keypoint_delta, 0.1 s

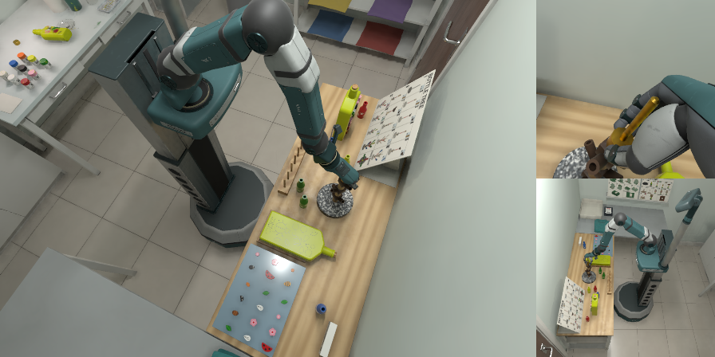R 219 904 397, 18 95 24, 68 6 -73, 20, tips 16 28 124, 21 62 125, 4 64 125. Base. Camera 1163, -5 91 40, 100 6 0

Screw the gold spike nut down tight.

R454518493603465503570461516t500512497i500493498m500496499 B500500500
